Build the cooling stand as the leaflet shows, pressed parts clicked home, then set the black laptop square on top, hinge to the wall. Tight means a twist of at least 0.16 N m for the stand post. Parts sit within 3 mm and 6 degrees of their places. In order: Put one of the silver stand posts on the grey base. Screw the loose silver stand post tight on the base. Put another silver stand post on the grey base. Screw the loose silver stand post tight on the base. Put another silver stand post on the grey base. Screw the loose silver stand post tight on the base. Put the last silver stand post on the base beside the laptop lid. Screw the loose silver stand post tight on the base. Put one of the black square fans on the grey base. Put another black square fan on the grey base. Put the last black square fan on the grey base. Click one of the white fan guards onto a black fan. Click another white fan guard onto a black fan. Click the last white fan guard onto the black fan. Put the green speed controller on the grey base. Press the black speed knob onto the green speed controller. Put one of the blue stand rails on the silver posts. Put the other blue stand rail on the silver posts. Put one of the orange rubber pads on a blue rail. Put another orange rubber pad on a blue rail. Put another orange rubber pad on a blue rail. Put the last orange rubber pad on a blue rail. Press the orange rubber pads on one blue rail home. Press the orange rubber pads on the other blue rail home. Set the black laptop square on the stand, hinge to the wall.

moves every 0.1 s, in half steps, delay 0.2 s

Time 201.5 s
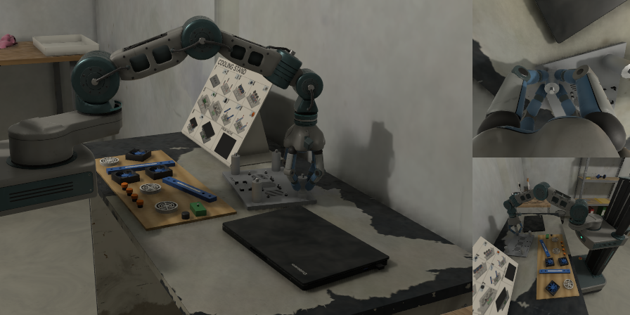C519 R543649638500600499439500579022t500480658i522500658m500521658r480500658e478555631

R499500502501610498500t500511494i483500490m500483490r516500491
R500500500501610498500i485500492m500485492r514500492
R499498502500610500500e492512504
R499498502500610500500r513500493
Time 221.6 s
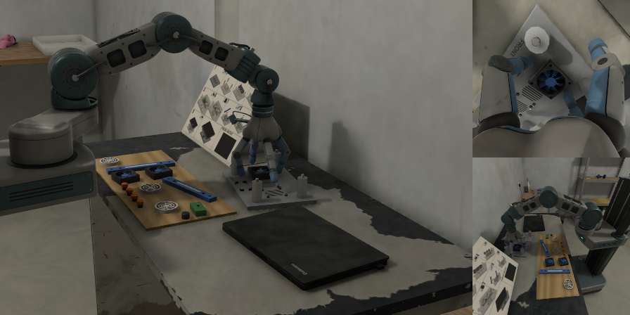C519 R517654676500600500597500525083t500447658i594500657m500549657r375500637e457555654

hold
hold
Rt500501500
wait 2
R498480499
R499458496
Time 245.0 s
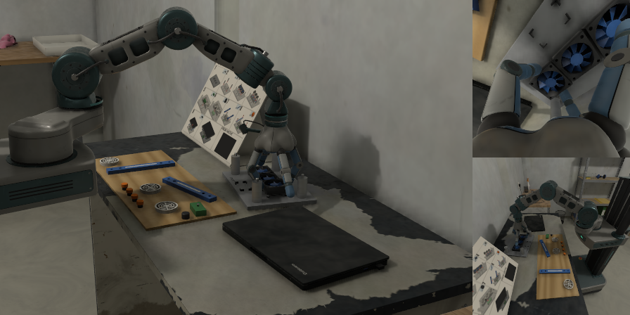C519 R525652645500600500596500527055t500462659i624500638m500537658r376500638e463550639

R497498501500502500500
R498504499
R500506500
R500506500
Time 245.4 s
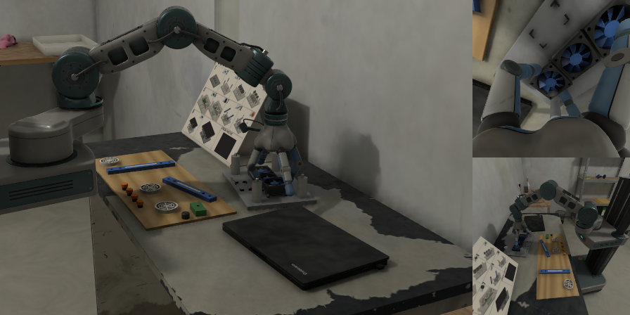C519 R525651645500600500597500526055t500462659i624500638m500537658r376500638e463550639

R500506500
R500500500
hold
hold
hold
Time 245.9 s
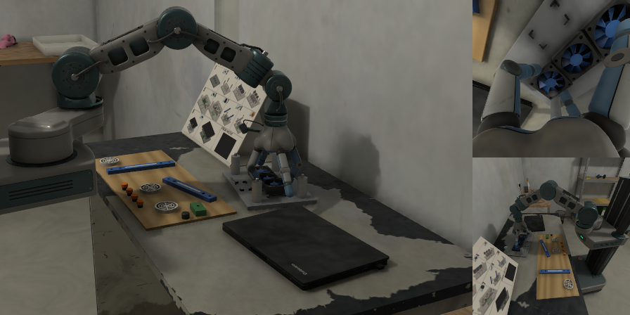C519 R525652645500600500597500526055t500463659i624500638m500537658r376500638e463550639

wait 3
R500498500
R500496500
R501496498
hold
R501500498
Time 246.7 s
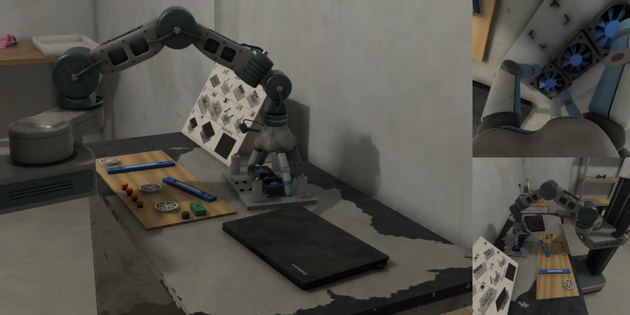C519 R525652645500600500597500526055t500463659i624500638m500537658r376500638e463550639

R500504500
R500506500
R500506500
R500506500
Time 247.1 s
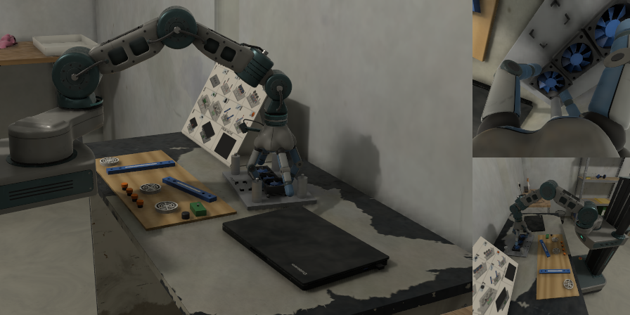C519 R525652645500600500597500526055t500463659i624500638m500537658r376500638e463550639

R500508500
R500508500
R500506500
R500504500
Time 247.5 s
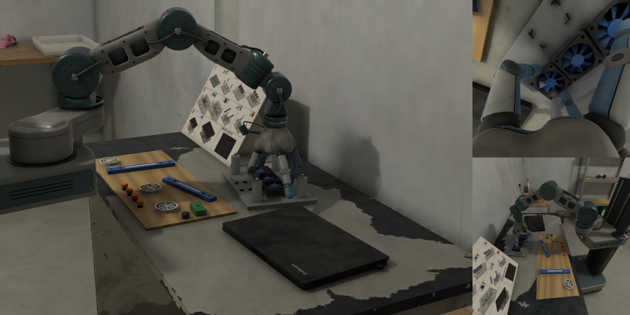C519 R525653645500600500597500526055t500463659i624500638m500537658r376500638e463551639

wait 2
Rt500500499m500499500
Rm500499500
Rt500499500m500501500
R500500500t500497501m500503500
R500478500t500494500m500505499
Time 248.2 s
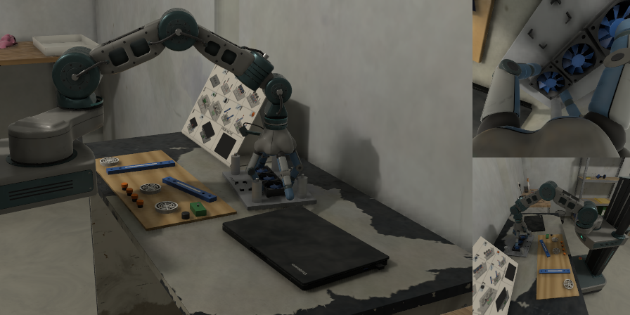C519 R525654645500600500597500526058t500461658i624500638m500538658r376500638e464551639

R496452499t500490499m500511499
R480420491500498500500t500493499m500507500
R455406483499496502500t500497499
R417428471499494502500
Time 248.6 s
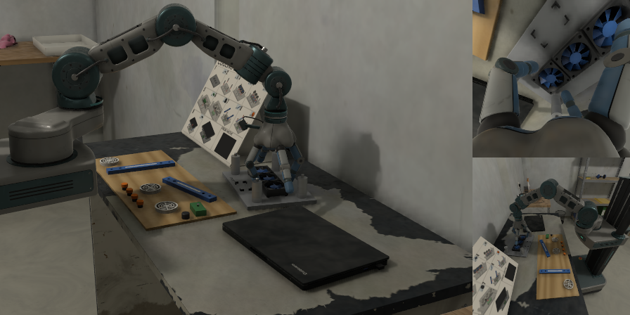C519 R523645644501600500596499526075t500452658i624500638m500547657r376500638e460545638

R387464459499490502500
R372490452499490502500e400446484
R369498451499490502500
R369500451499490502500
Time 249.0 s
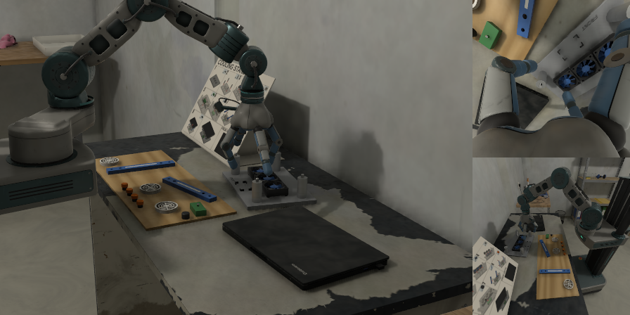C519 R503635637501600500595499532076t500453657i624500638m500547658r376500638e442531636

R369500451499490502500
R371500452499490502500
R376500456499490504500
R395500462499492504500
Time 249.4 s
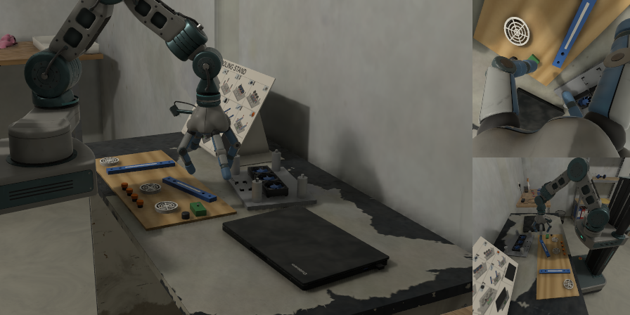C519 R476635627501600500592499539076t500453657i624500638m500547658r376500638e422521631

R416500468499494502500
R442500479499496502500
R464500486
R485500493499498502500
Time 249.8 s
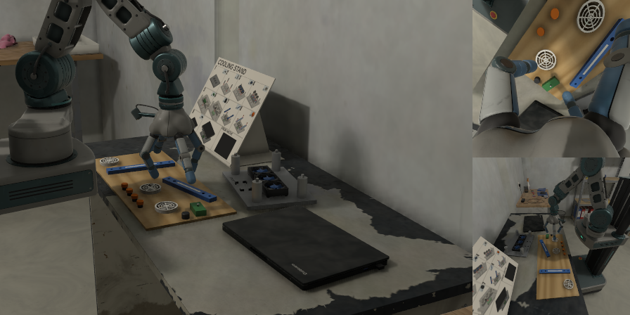C519 R457635620501600500590499543076t500453657i624500638m500547658r376500638e409517629

hold
hold
hold
hold
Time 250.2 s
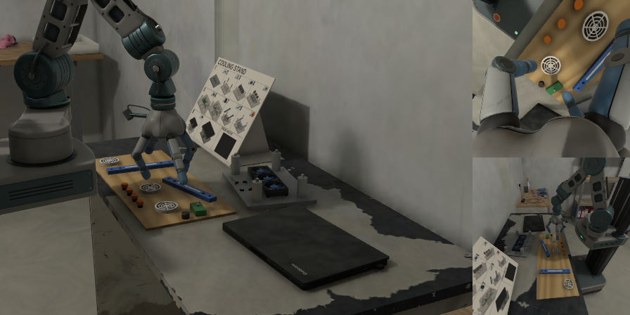C519 R455635620500600500590500544076t500453657i624500638m500547658r376500638e408516629

R500500500
R500502500t500501500m500498500
R500514500m500499500e506510496
R501532498
R499556497
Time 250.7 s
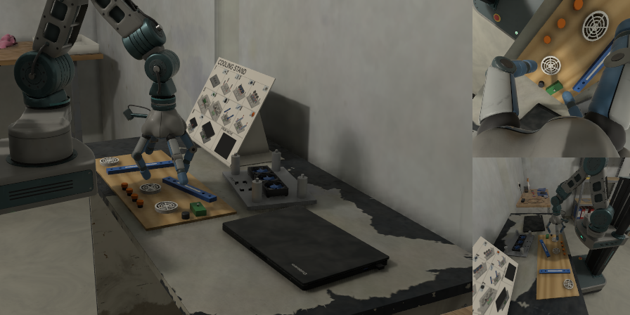C519 R456636620500600500590500544074t500453657i624500638m500546658r376500638e409517629

R501572498
R501574498498500499500
R500566500
R500548500
